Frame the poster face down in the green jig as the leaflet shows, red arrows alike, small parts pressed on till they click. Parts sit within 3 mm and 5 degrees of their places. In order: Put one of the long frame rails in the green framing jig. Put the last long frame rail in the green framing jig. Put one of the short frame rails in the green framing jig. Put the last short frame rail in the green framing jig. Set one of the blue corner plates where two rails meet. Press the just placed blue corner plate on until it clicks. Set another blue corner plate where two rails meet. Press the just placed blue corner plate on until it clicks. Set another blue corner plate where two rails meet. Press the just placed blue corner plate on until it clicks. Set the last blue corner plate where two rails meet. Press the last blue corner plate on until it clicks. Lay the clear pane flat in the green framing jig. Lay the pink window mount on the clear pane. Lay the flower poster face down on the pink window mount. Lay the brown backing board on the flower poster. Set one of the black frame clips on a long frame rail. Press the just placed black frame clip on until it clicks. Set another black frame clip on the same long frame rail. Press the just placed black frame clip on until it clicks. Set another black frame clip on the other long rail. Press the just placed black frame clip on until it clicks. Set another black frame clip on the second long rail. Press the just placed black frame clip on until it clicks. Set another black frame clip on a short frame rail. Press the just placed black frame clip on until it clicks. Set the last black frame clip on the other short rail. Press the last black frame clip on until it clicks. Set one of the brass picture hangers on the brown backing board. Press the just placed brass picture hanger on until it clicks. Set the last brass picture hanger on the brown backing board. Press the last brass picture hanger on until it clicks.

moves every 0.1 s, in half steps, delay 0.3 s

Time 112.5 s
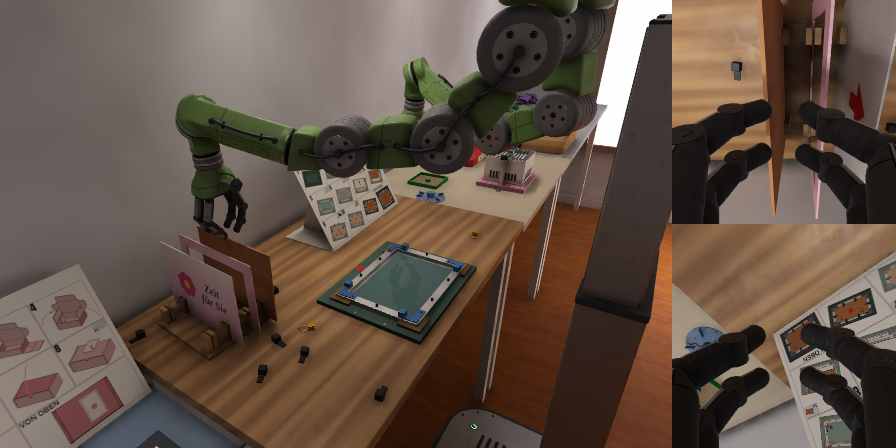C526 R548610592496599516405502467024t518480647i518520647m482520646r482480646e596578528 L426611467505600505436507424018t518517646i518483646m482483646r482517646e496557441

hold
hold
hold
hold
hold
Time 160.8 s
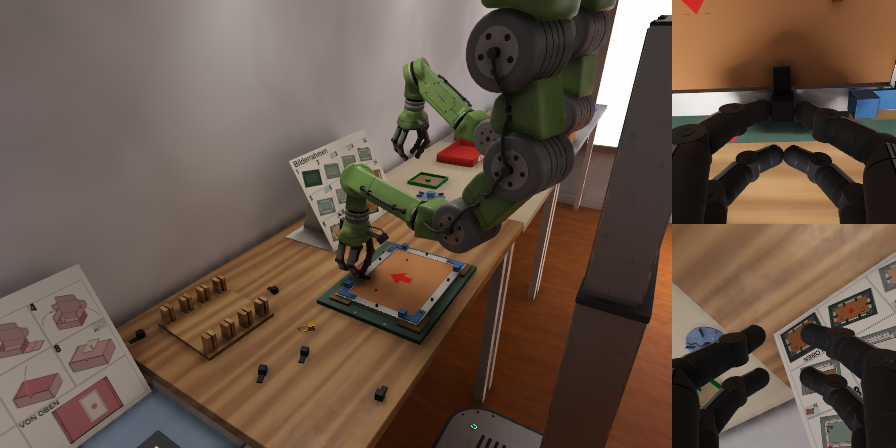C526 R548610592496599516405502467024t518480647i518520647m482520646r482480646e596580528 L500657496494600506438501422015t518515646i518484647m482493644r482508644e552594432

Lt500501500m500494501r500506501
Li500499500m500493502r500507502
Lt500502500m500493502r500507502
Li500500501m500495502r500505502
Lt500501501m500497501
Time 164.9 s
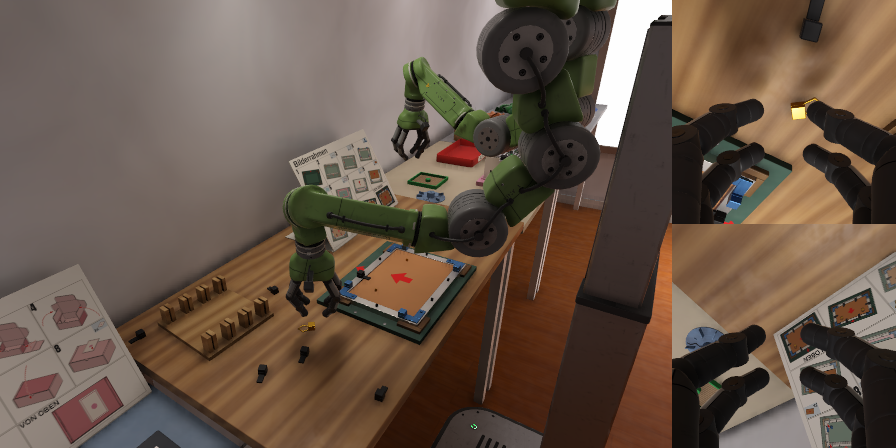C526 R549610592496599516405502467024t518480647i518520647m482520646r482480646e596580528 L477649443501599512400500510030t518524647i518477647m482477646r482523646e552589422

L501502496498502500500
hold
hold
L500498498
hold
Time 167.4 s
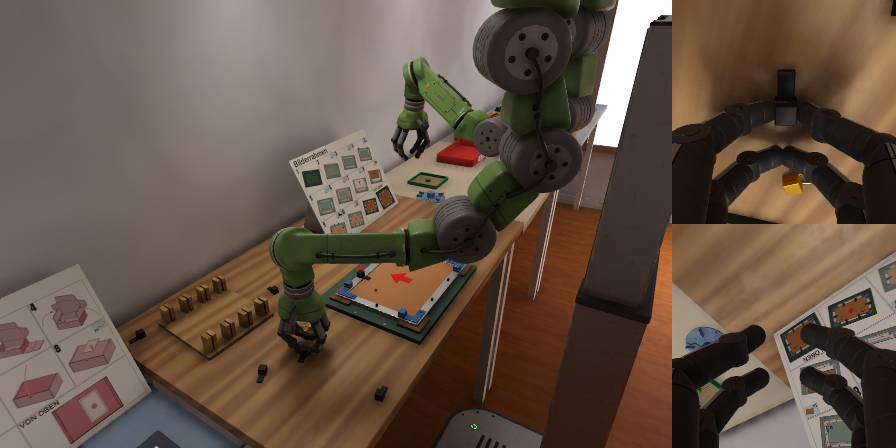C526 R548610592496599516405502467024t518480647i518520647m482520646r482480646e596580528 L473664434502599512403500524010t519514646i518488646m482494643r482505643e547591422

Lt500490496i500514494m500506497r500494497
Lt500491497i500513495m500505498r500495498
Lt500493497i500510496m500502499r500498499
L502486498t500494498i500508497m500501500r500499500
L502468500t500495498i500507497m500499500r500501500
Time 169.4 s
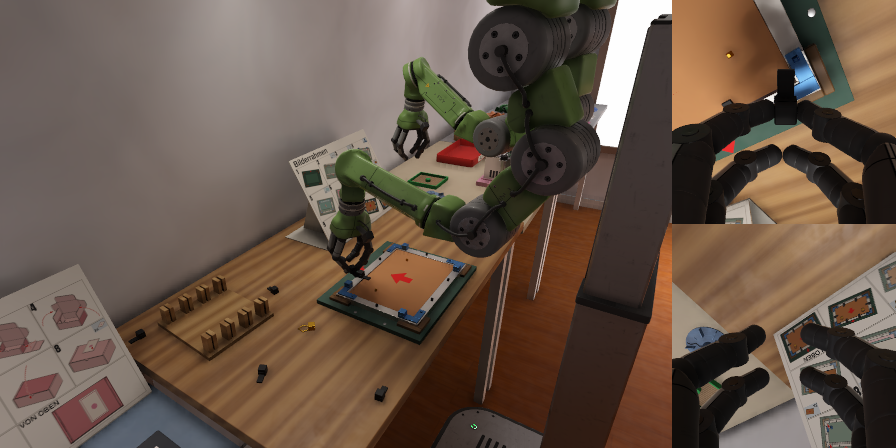C526 R548610592496599516405502467024t518480647i518520647m482520646r482480646e596580528 L498643484494599509412499453012t518515647i518487646m482491644r482507644e557591424

L547524588504464501500i501511496r500496499
L534522561504474499500t500493497i501510496m500503499r500497499
L518518534502486498500i501510496m500502499r500498499
L508510512502494498500t500494498i501509497m500501500
L502502500i502509497r500499500
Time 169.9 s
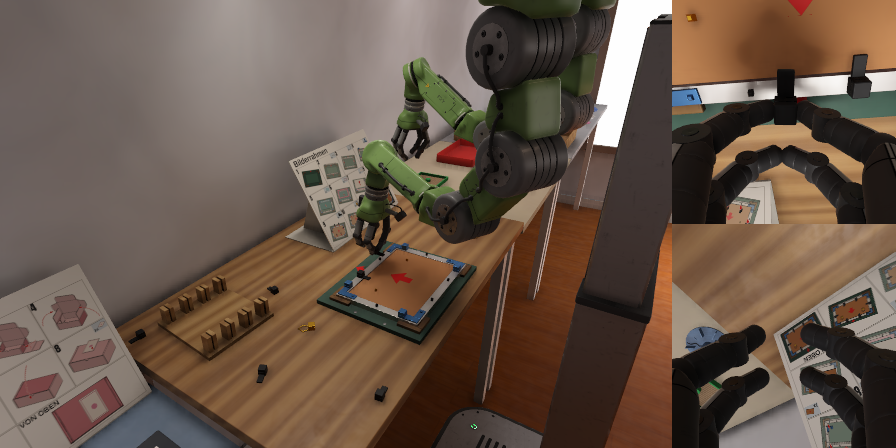C526 R548610593496599516405502467024t518480647i518520647m482520646r482480646e596580528 L513648512490599506438499422011t518514646i518487646m482493644r482506644e552592438

Li502509497
Li502509497
Li502508497m500501500
Lt500495498i502507498m500499500r500501500
L498498498t500496498i502506498
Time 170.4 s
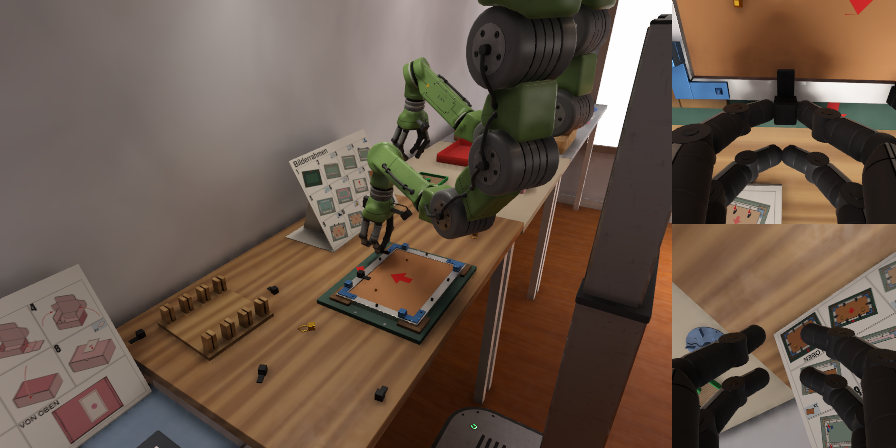C526 R549610592496599516405502467024t518480647i518520647m482520646r482480646e596580528 L515651517490599507443500418012t518514646i518487647m482492644r482506644e552592442

Lt500497499i502505499m500498501r500502501
Li502505498
L500500498t500494498i502509496m500503499r500498499
Li502510496
Li502509497m500503499
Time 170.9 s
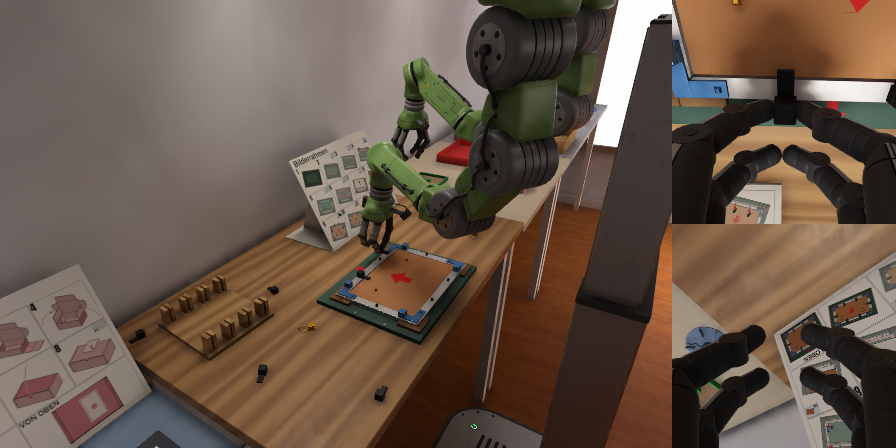C526 R549610593496599516405502467024t518480647i518520647m482520646r482480646e596580528 L515651517491599507443500418013t518515646i518486647m482491645r482507645e552592441

L500504498i502507498m500501500r500499500
L503514496498502498500i502507498
L503520496498504498500t500495498i502507497
L500518498t500496499i502507498m500499500r500501500
L500516498t500498499i501503499
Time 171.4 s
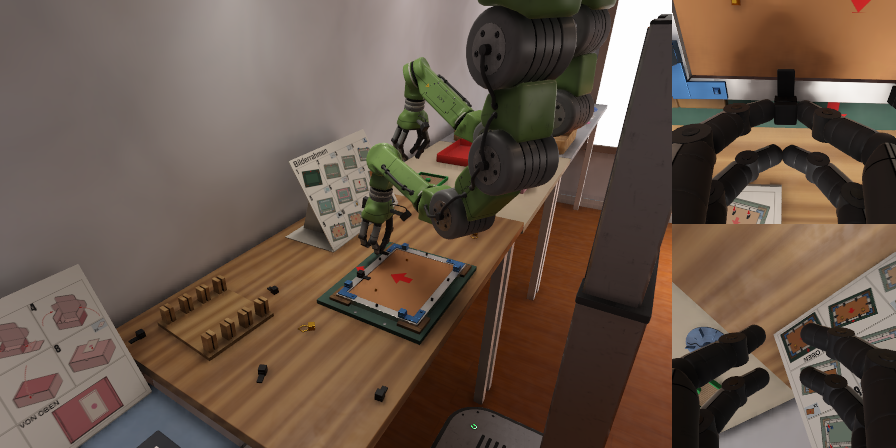C526 R549610593496599516405502467024t518480647i518520647m482520646r482480646e596580528 L515652517491599507443500418012t518514646i518487647m482492644r482507644e552592442

L502512498t500499500i500500501m500501500r500500499
L503508496t500501500i500499500m500499500r500501500
L501504496t500502500i500498500m500498500r500502500
Li500498499m500497500r500503500
L500500498t500503499i500497499m500497500r500503500
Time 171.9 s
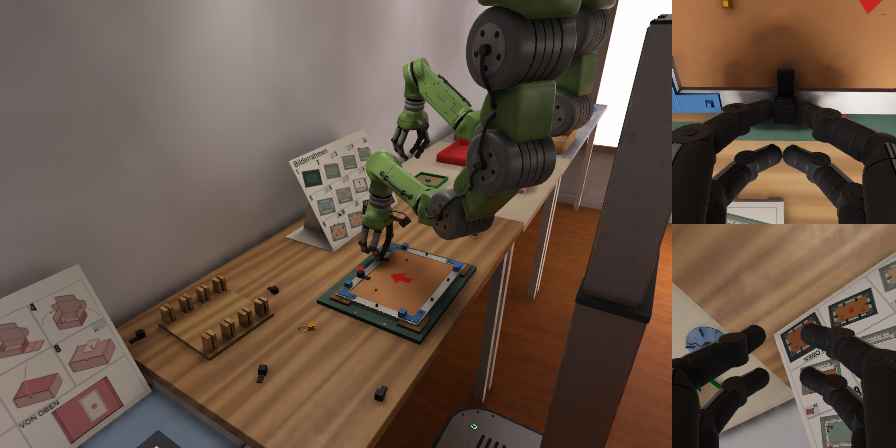C526 R549610593496599516405502467024t518480647i518520647m482520646r482480646e596580528 L515657517492599506442500419014t518515647i518485648m482492645r482507644e552593442

Lt500503500i500495500m500493501r500508502
Li500496500m500492502r500509502
Lr500508502
L502490500t500501500m500495501r500505501
L504476503
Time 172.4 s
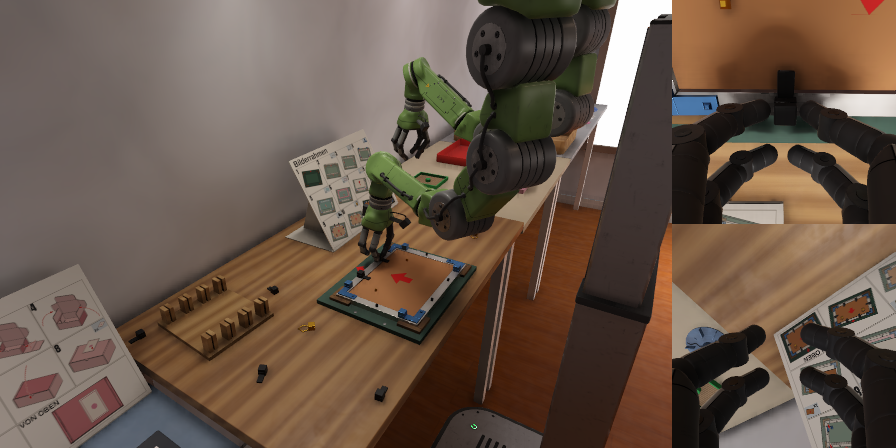C526 R549610593496599516405502467024t518480647i518520647m482520646r482480646e596580528 L515657517492599506442500419021t518519646i518481647m482486645r482513645e552593442

L508474510498500500500r500502500
L517484521
L516496523r500501500
L508504510
L501510496
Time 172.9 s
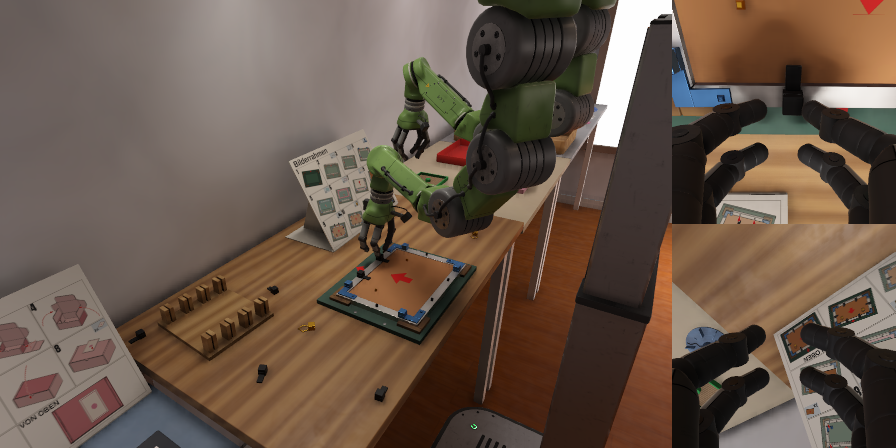C526 R549610592496599516405502467024t518480647i518520647m482520646r482480646e596580528 L517653519492600506442500419024t518520646i518480647m482480646r482519646e551592443

L498520487
L497530483
L497538483t500503502
L498540486500500500500
Lt500509506
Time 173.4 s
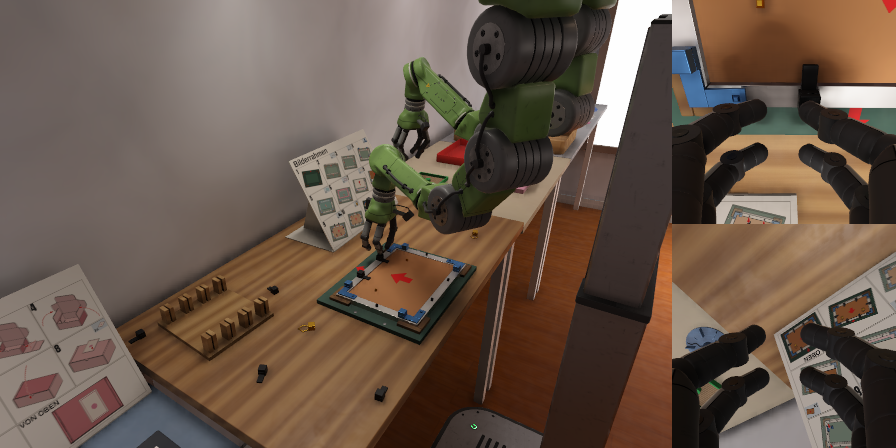C526 R549610592496599516405501467024t518480647i518520647m482520646r482480646e596580528 L518654521492599505442499419021t519517644i518480647m482480646r482520646e551592445

Lt500511507
Lt499513508
Lt499515508
L504524491t499517508
L501504494500500500500t499518508
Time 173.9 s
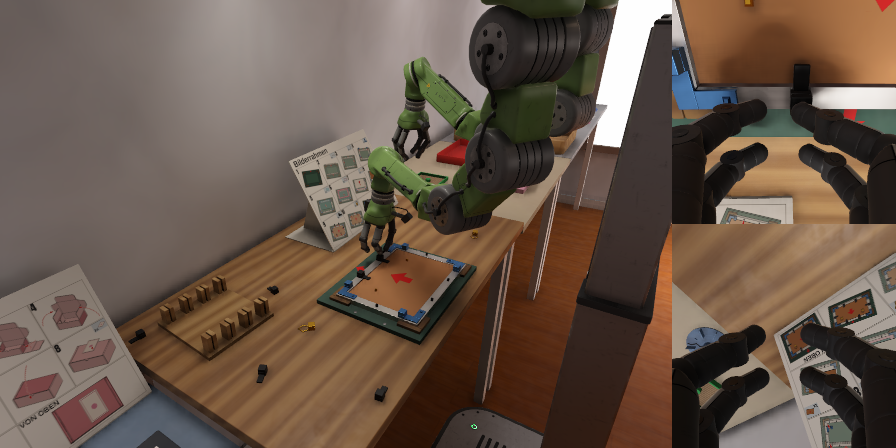C526 R549610592496599516405502467024t518480647i518520647m482520646r482480646e595580528 L517655520492600505441499419017t519512642i518480647m482480646r482520646e551592446

L495492495t500518507
L487488492502500502500t500517505
L471480483504502503500t500508500i500497499m500497500r500503500
L448468473504504501500t500495497i500497500
L423466464502506500500t501492496
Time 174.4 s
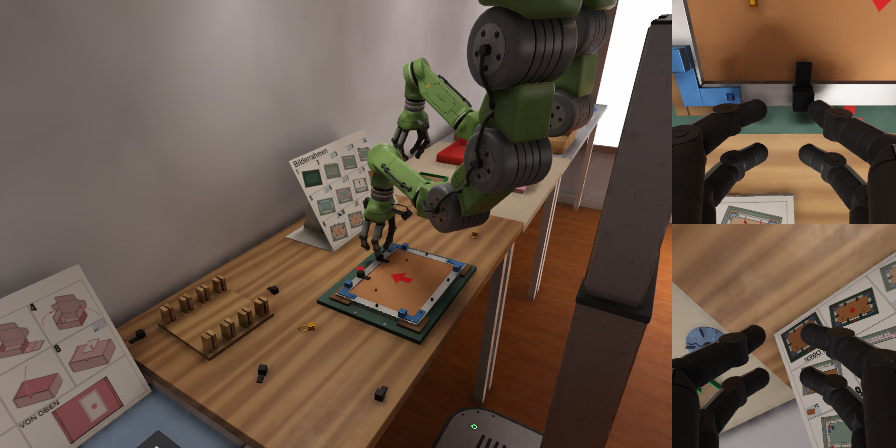C526 R549610593496599516405502468024t518480647i518520647m482520646r482480646e596580528 L517653520492600503441498419033t518528650i518480647m482480646r482520646e551591446

L402470458500508502500t501492497
L390478456500510502500
L388486456502510500500
L388494454502508502500
L387500452500508502500
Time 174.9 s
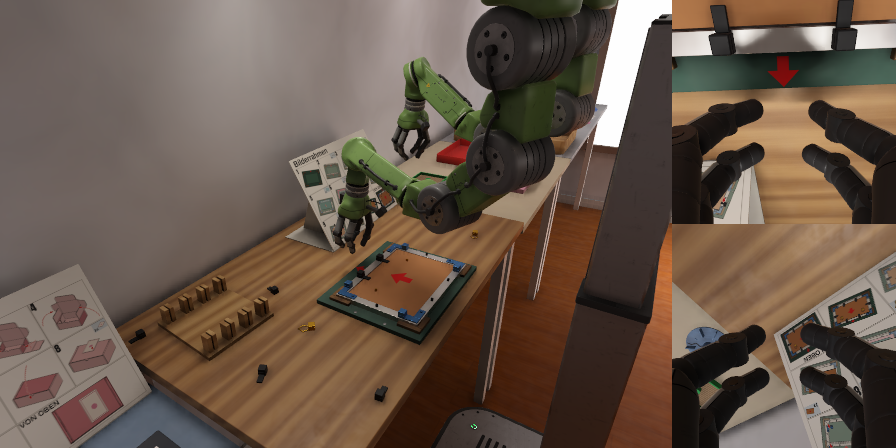C526 R549610592496599516405501467024t518480647i518520647m482520646r482480646e596580528 L497646511492599506437499422031t519524647i518477647m482477646r482523646e546590444

L389506452500508502500
L390512454502508502500
L396518457502508502500
L403522461500508502500
L424522468500506502500
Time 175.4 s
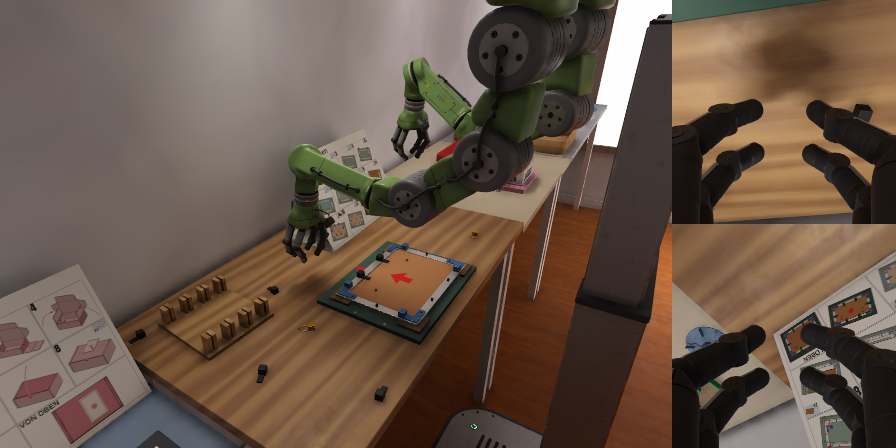C526 R548610592496599516405502467024t518480647i518520647m482520646r482480646e596580528 L466646499492599507431500428030t519523647i518477647m482477646r482523646e532586445

L453518479502504502500
L478512488
hold
hold
hold
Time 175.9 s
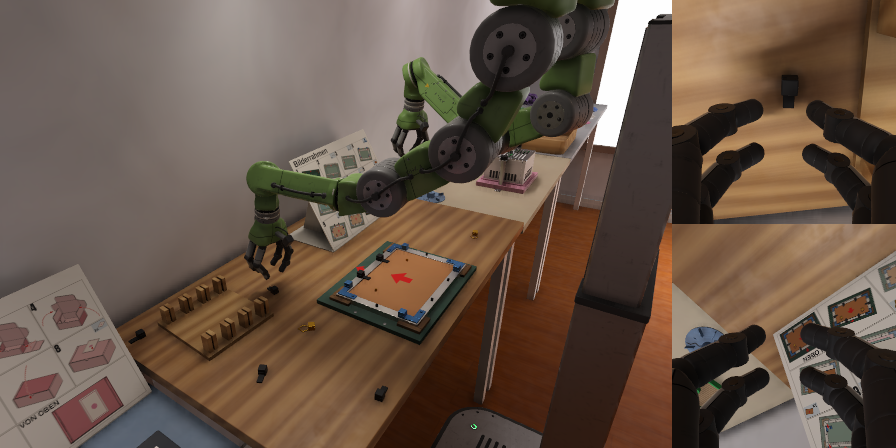C526 R548610592496599516405502467024t518480647i518520647m482520646r482480646e596580528 L445652491493599509427500432030t519523647i518477647m482477646r482523646e517580447

hold
L500500500
L500502500
L500518498
L500534498
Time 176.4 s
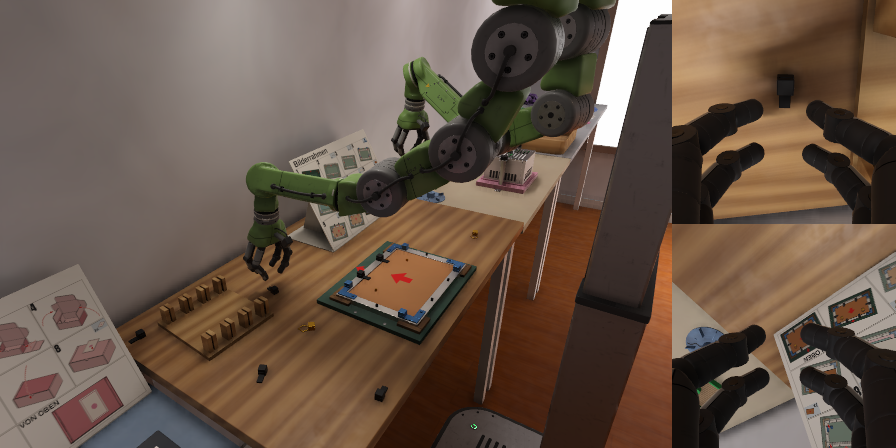C526 R549610592496599516405502467024t518480647i518520647m482520646r482480646e596580528 L445652491492599509427500432030t519523647i518477647m482477646r482523646e517580446

L500538498500500500500
L502538498t500497500i500503500m500502500r500498500
L502530498t500495500i500505500m500505500r500496500
L502522498i500505500r500496500
L502512498t500495500i500505500m500505500r500496500
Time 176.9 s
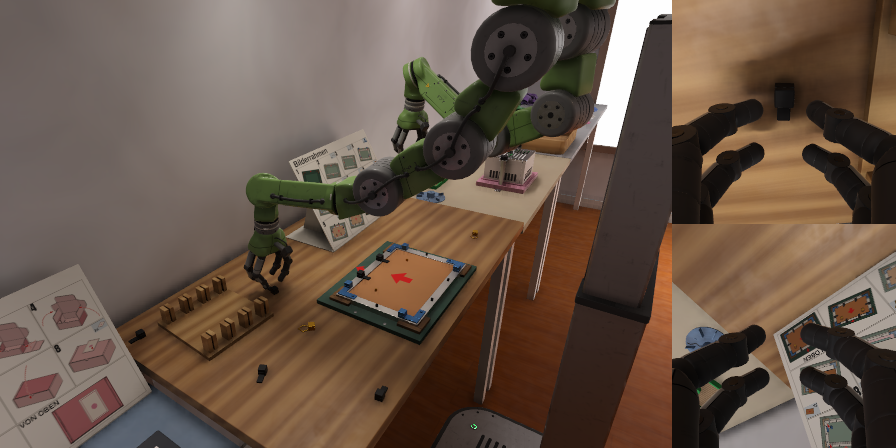C526 R548610592496599516405502467024t518480647i518520647m482520646r482480646e596580528 L444660491492599508427500432030t519523647i518477647m482477646r482523646e515580447

L502504498t500495500i500505500m500505500r500496500
Li500505500m500505500r500496500
Lr500496500
Lt500494498i500510496m500508497r500491497
L500500498t500486493i500521490m500519491r500481491
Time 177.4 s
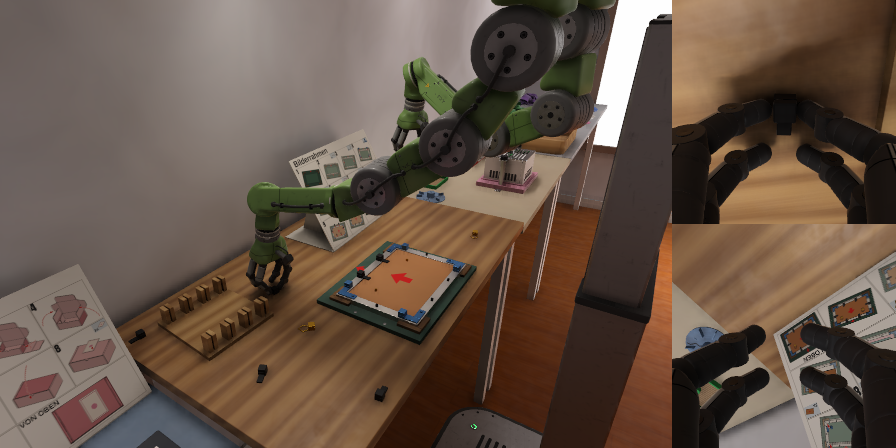C526 R548610592496599516405502467024t518480647i518520647m482520646r482480646e596580528 L445664491492599508427500432016t519515647i518484647m482484646r482517646e514580448

Lt500481491i500527486m500524487r500476488
Lt500484492i500522489m500515492r500485492
Lt499485493i500522490m500512494r500488494
Lt499486494i500521491m500511495r500489495
L504496499i500520491r500490495
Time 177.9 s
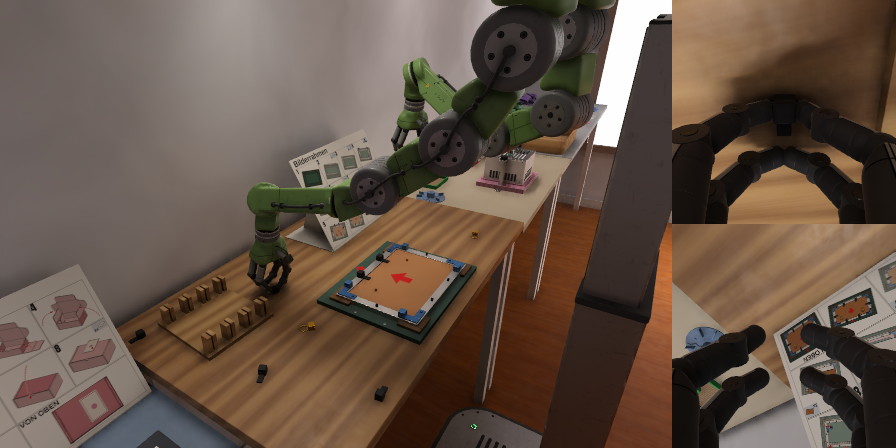C526 R548610592496599516405502467024t518480647i518520647m482520646r482480646e596580528 L444664491492599508427500432010t519513646i518487646m482495642r482506642e514580448

Lm500510496r500490496
Lt500487495i500519492r500491496
Lt501488495i500518492m500509496r500492496
Li500517493m500507496r500493497
Lt500490496i500514494m500505497r500495498
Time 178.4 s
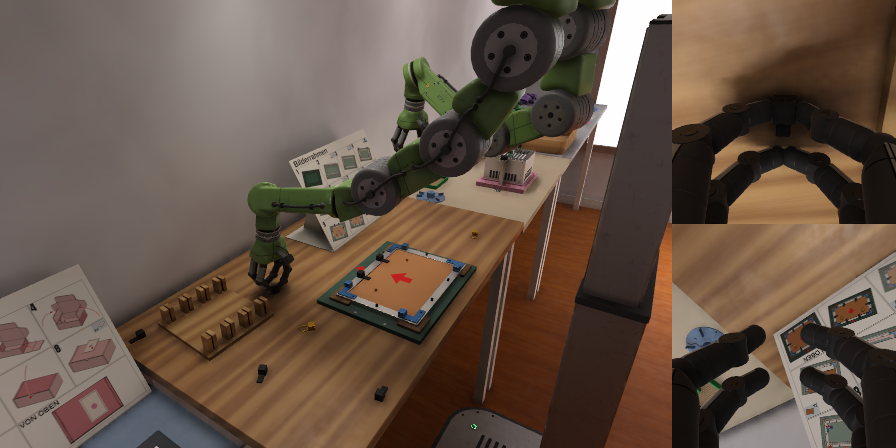C526 R548610592496599516405502467024t518480647i518520647m482520646r482480646e596580528 L445664491492599508427500432010t518513646i518487646m482495643r482506643e514580448

L502490498t500492497i500512496m500503499r500497499
L502478498m500503499r500498499
L504460499i500511496m500503499
L509442497t500493497m500502499r500498499
L525434496i499510497m500501500r500499500
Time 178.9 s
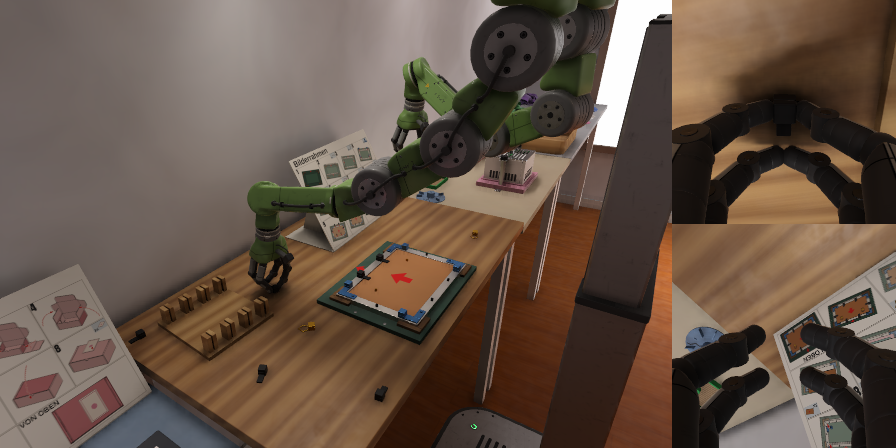C526 R548610592496599516405502467024t518480647i518520647m482520646r482480646e596580528 L445663491492599508427500432011t519513646i518486646m482494643r482507643e514580448

L551442497500498500500t500494498i499509497
L580458498498496498500
L604472498498494498500m500501500r500499500
L616480496500494500500t500495498i499508497m500499500r500501500
L619486495500494500500i499506498m500498501r500502501
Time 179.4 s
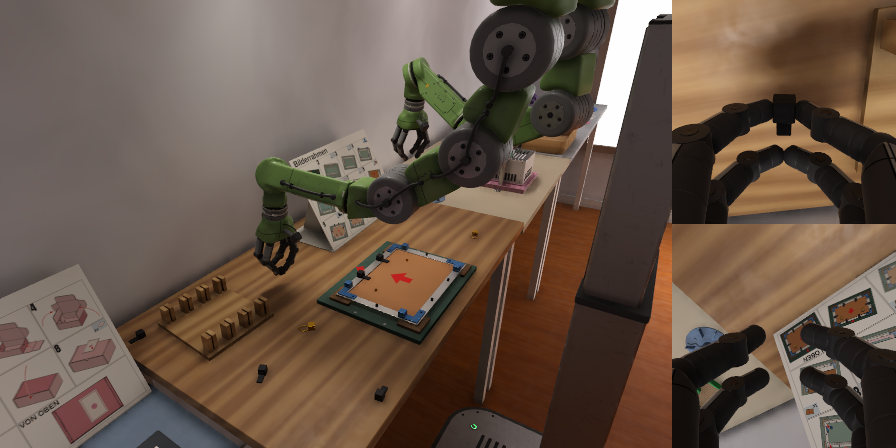C526 R548610592496599516405502467024t518480647i518520647m482520646r482480646e596580528 L452648490491599509427499431012t519514646i518486647m482493644r482508644e522583445

L621488495500492498500t500497499i499505498m500497501r500503501
L620492497500492498500i499505498r500503501
L620496497498494498500
L621500495498494498500i499506498r500501500
L621502495500494498500t500495498i499507497m500501499r500499499
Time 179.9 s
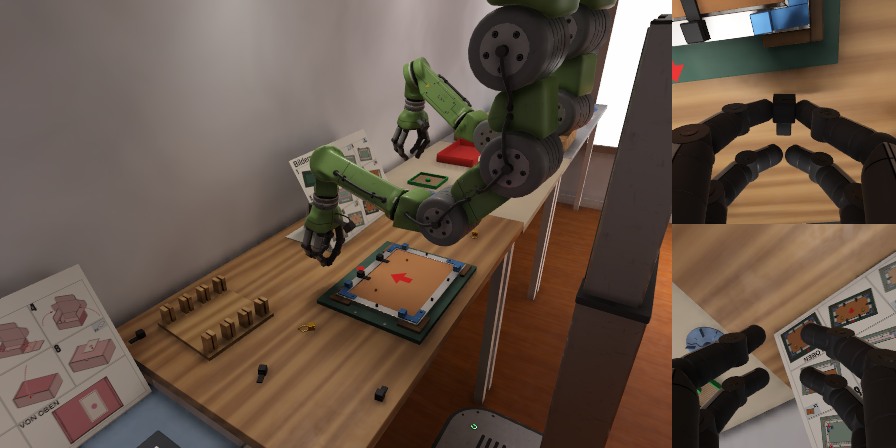C526 R549610592496599516405502467024t518480647i518520647m482520646r482480646e596580528 L483643490490599508432499427012t519514647i518486647m482491645r482510645e544591435

L621504495500494498500t500494498i499508497m500503499r500497499
L621508495500494498500i499509497r500497499
L621512495500494498500t500492497i499511496m500505498r500495498
L621514495500494498500i499510496m500503499r500497499
L621516495500494498500t500494498i499508497m500501500r500499500
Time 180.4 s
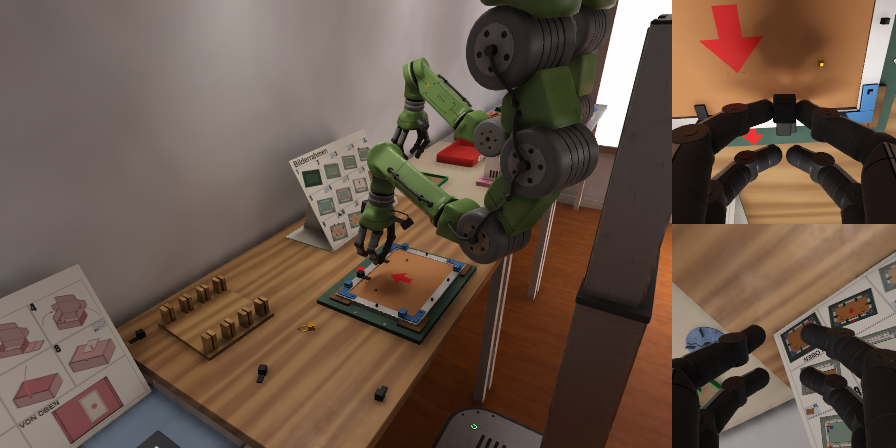C526 R549610592496599516405502467024t518480647i518520647m482520646r482480646e596580528 L516643489490599507437499423012t519514647i518486646m482492644r482509644e561593421

L615520494500494498500t500495498i499507498m500499501r500501501
L603524494501494496500t500496498i499506498m500497501r500502501
L580522496501496496500t500497499i499504499m500497501r500503501
L551520497500498498500i499504499m500496501r500504501
L527514497i499504499m500498501r500502501
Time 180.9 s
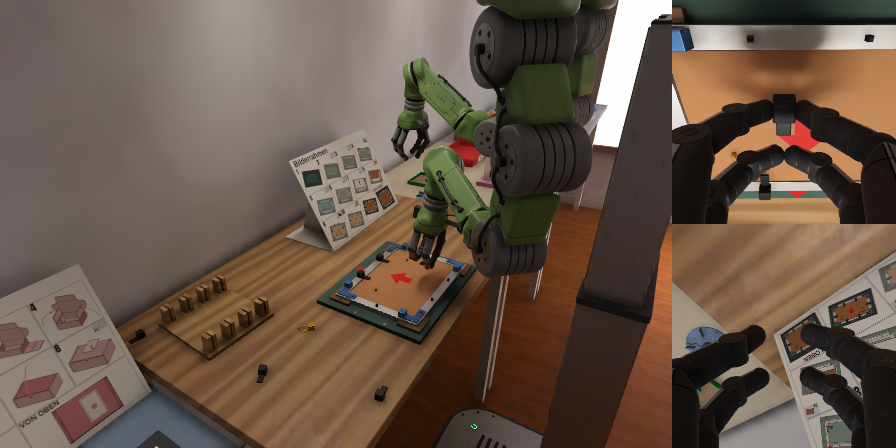C526 R549610592496599516405502467024t518480647i518520647m482520646r482480646e595580528 L547647489489599507441499419012t519514647i518486647m482493644r482508644e562594409

L511506498t500496498i499506498m500500499
L504500499t500495498i499507497m500502499r500498499
Li499507497r500498499
Lt500494498i499509497m500503499r500496499
L500500498t500492497i499512496m500506498r500494498
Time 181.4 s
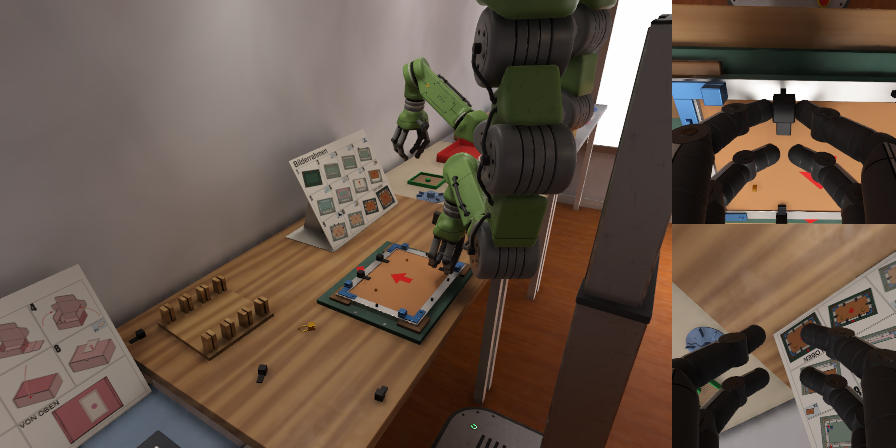C526 R548610592496599516405502467024t518480647i518520647m482520646r482480646e595580528 L557651488490599507443499418012t519514646i518485647m482490645r482511645e560595407

Li499512496
L498502500i499511496m500503499r500497499
Lt500494498i499509497m500499500r500500499
Lt500496499i499506498m500498501r500502501
Lt500497499i499505498m500497501r500503501
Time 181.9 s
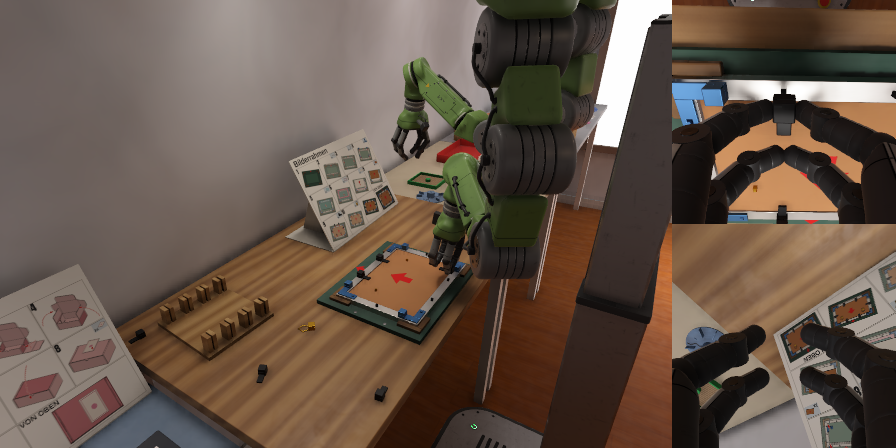C526 R549610592496599516405502467024t518480647i518520647m482520646r482480646e595580528 L557651488490599507443500418011t519513646i518486647m482494643r482507644e560595407

Li499504498m500497501r500504501
L503502496t500497499i499503499m500496501r500504501
L502510498500500498500i499503499
L500518498t500495498i499507498m500501500r500498500
L500520498t500493497i499511496m500506498r500494498
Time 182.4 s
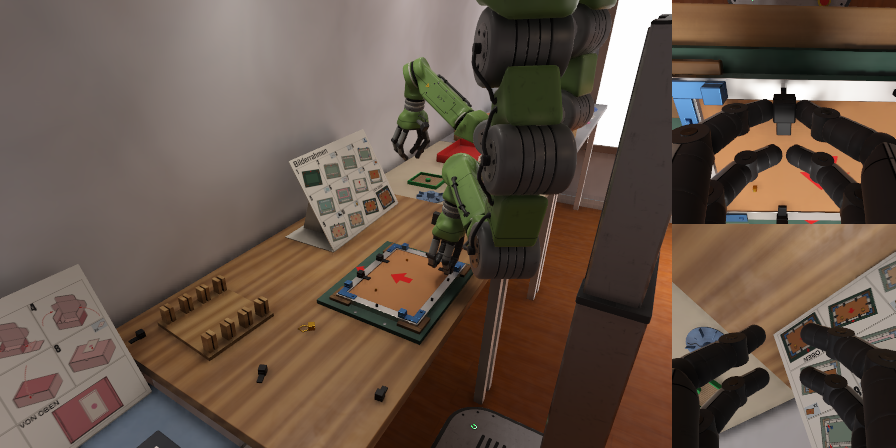C526 R549610592496599516405502467024t518480647i518520647m482520646r482480646e595580528 L556651489490599507443500418013t519514647i518485647m482491645r482511645e560595408

L500518500t500494498i499509497m500505498r500495498
L502514500t500498500i500503499m500500499r500500499
L502510498t500501500i500499500m500495501r500505501
Lt500502500i500498500r500506501
L500502498t500502499i500497500m500495501r500505501
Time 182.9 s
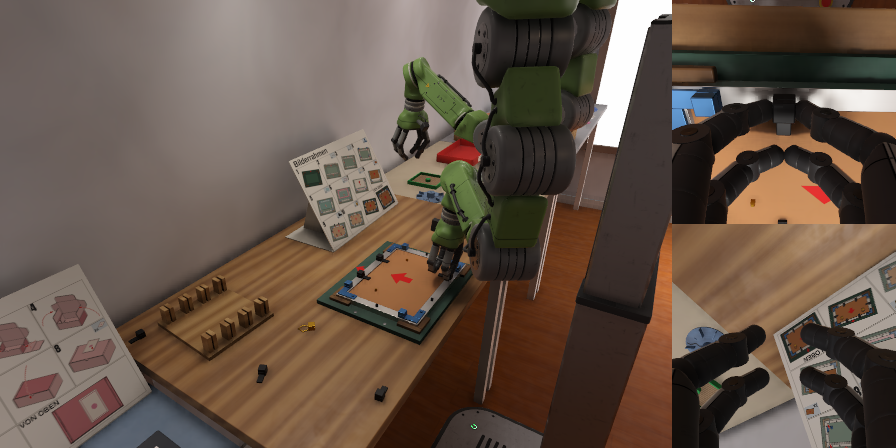C526 R549610592496599516405502467024t518480647i518520647m482520646r482480646e595580528 L556656489491599506443500418012t519514646i518486647m482493644r482508644e560595407

Lt500503500i500497500m500496501r500505501
Lt500504500i500496500m500495501r500505501
Lm500494501
Lm500495501r500504501
Lt500497500i500504500m500500501r500500501
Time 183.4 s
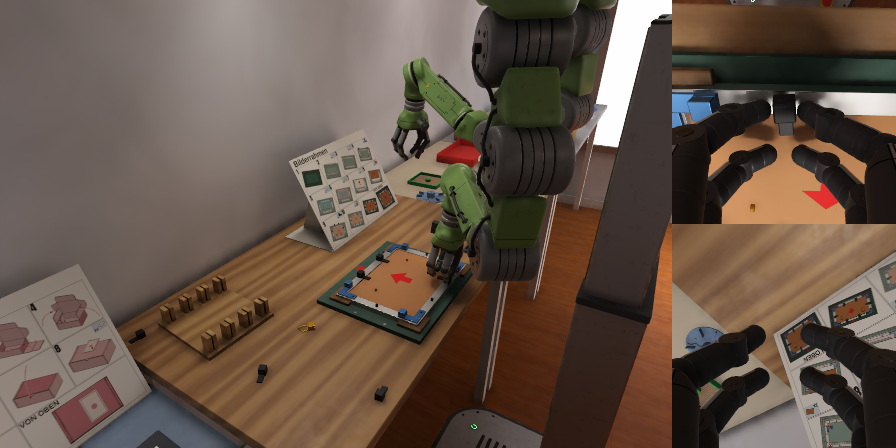C526 R549610592496599516405502467024t518480647i518520647m482520646r482480646e596580528 L556657489491599507443500418019t519517647i518482647m482487645r482515645e560596407

Lt500495500i500506500m500503501r500497501
Lt500495500
Lt500499500i500501500m500501500r500499500
Lt500493497i500510496m500509496r500491496
Lt500485494i500521490m500520491r500480491
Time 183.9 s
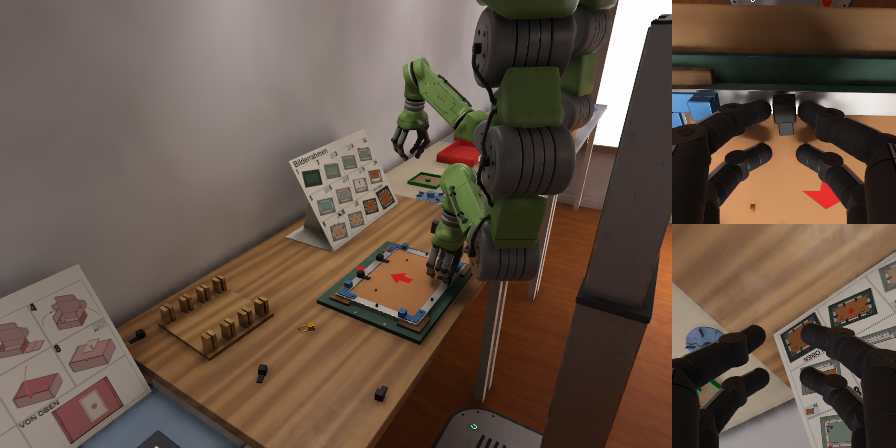C526 R549610592496599516405502467024t518480647i518520647m482520646r482480646e595580528 L556657489491599507443500418016t519516647i518484647m482484646r482517647e560596407

Lt500480490i500529485m500526486r500473486
Lm500520490r500480490
Lt500482492i500526488m500516493r500484493
Lt500485493i500523489m500513494r500487494
Lt500486494i500522490m500512494r500488494
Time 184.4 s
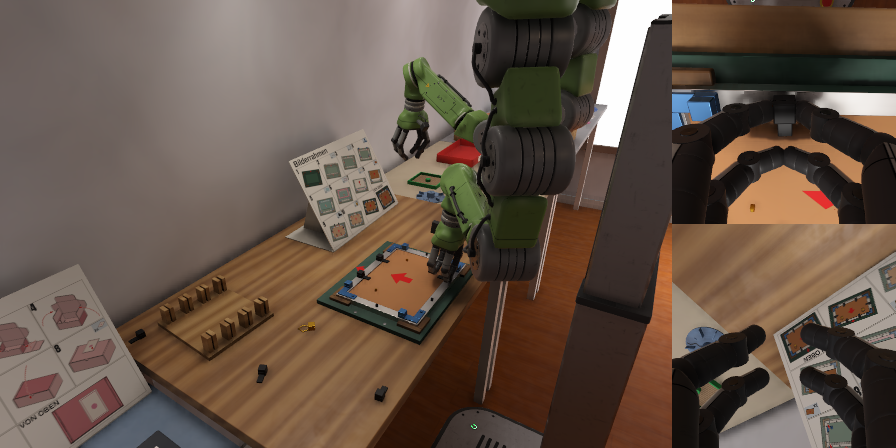C526 R549610592496599516405502467024t518480647i518520647m482520646r482480646e595580528 L556657489491599507443500418010t519513646i518487646m482495642r482506642e560596407

Lt500488495i500519492m500509496r500491496
Lt500490496i500516493m500506497r500494497
Lt500492497i500513495m500504499r500496499
L502500498500502500500t500493497i500511496m500502499r500498499
L502500498500506500500t500493498i500510497m500501500r500499500
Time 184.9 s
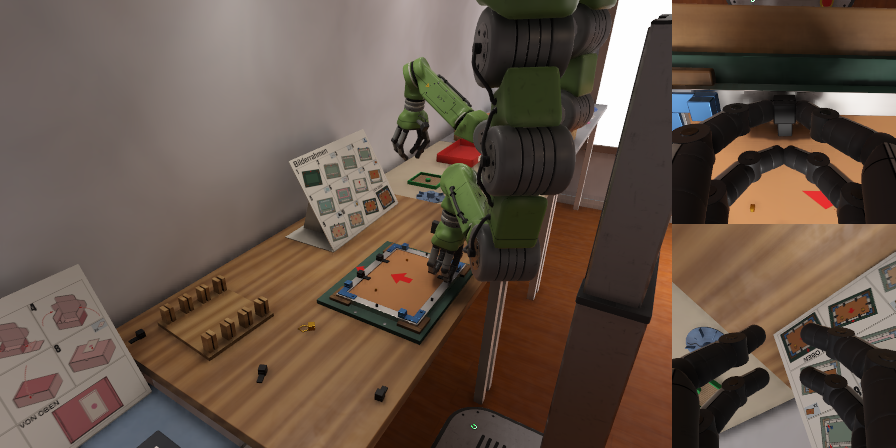C526 R549610592496599516405502467024t518480647i518520647m482520646r482480646e595580528 L556657489491599507443500418011t519513646i518487646m482495643r482506643e560596407

L502500498500508500500t500494498i500508497m500500499r500500499
L502500498500508500500t500496499i500506498m500499500r500500499
L500500498500506500500t500498499i500502499m500501500r500499500
Lt500501500i500500499m500501500r500500501
Li500499500m500499500r500501501
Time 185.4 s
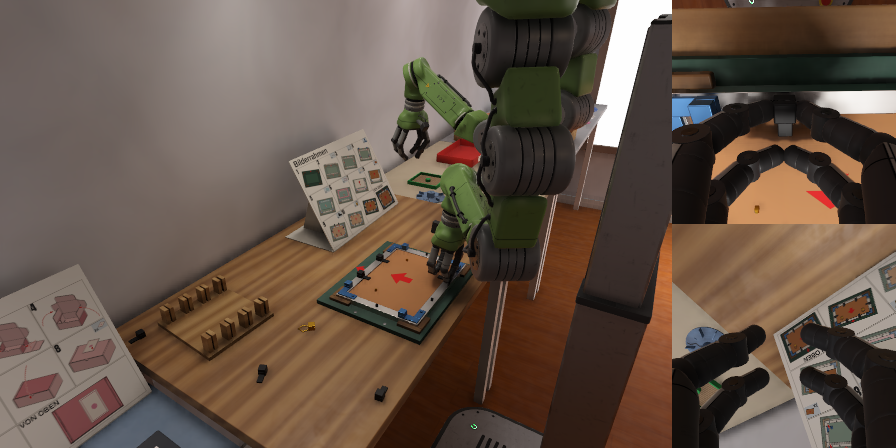C526 R548610592496599516405502467024t518480647i518520647m482520646r482480646e595580528 L557657489491599507439500421012t519514647i518486646m482493644r482507644e560596407

Lt500502500i500499500m500498500r500502500
Lt500503500i500498500m500497500r500503500
Lt500505500i500496500m500493501r500507500
Lt500503500i500496500m500491502r500508502
Lt500502500m500491502r500508502
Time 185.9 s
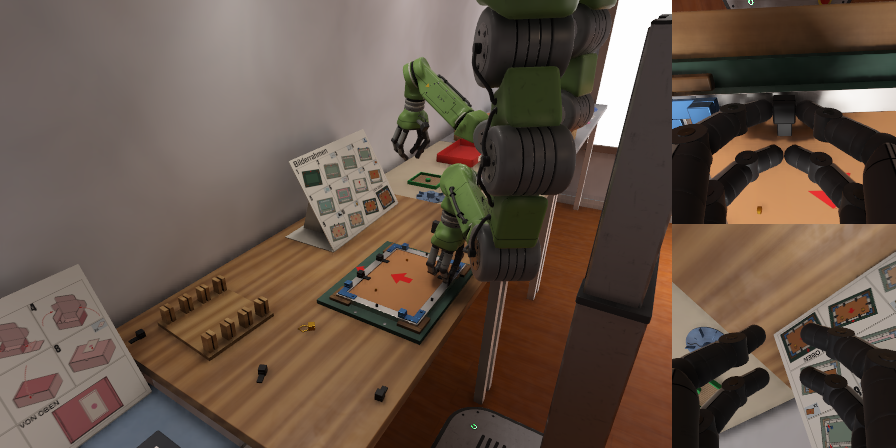C526 R549610592496599516405502467024t518480647i518520647m482520646r482480646e596580528 L557657489491599507438500422016t519516647i518484647m482492644r482509644e560596407

hold
Lm500496501r500504501
hold
hold
L499482496
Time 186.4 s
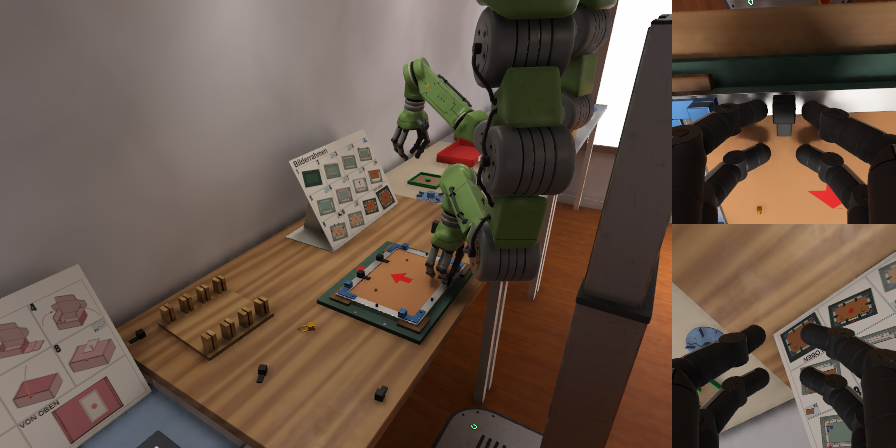C526 R549610592496599516405502467024t518480647i518520647m482520646r482480646e595580528 L557657489491599507438500422024t519520647i518480647m482482646r482518646e560596407

L495470491
L487476481
L482492475
L489500484
L497506493
L502514500
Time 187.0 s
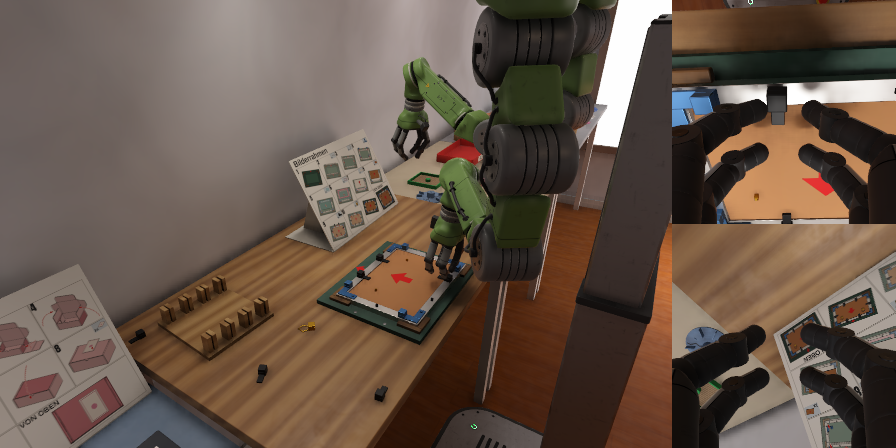C526 R549610593496599516405502467024t518480647i518520647m482520646r482480646e595580528 L555653487492599507438500422024t519520647i518480647m482481646r482520647e561595405

L504522501
L503528496
L501530494i500495503
L498528489i500493505
Li500490507
